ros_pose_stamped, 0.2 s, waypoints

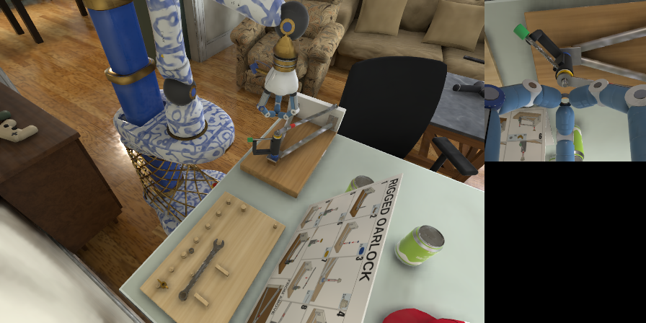R 417 5 975, -1 1 -100, 64 77 0, 10, tips 0 -13 132, 11 6 132, -11 6 132. Base. Camera 604 -554 1407, -32 60 -74, 87 49 2
pose: {position: {x: 0.4165, y: 0.0053, z: 0.9750}, orientation: {x: -0.337, y: -0.941, z: -0.003, w: 0.005}}
gripper: {position: 0.0099}
thumb: {thumb_x: 0.0000, thumb_y: -0.0130, thumb_z: 0.1321}
index: {index_x: 0.0111, index_y: 0.0064, index_z: 0.1321}
middle: {middle_x: -0.0114, middle_y: 0.0063, middle_z: 0.1324}
base: {forward: 0.0000, left: 0.0000, turn_left: 0.000}

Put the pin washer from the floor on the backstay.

pose: {position: {x: 0.4160, y: 0.0059, z: 0.9747}, orientation: {x: -0.337, y: -0.941, z: -0.003, w: 0.005}}
gripper: {position: 0.0000}
thumb: {thumb_x: 0.0000, thumb_y: -0.0117, thumb_z: 0.1306}
index: {index_x: 0.0079, index_y: 0.0045, index_z: 0.1300}
middle: {middle_x: -0.0081, middle_y: 0.0042, middle_z: 0.1301}
base: {forward: 0.0001, left: -0.0001, turn_left: 0.000}
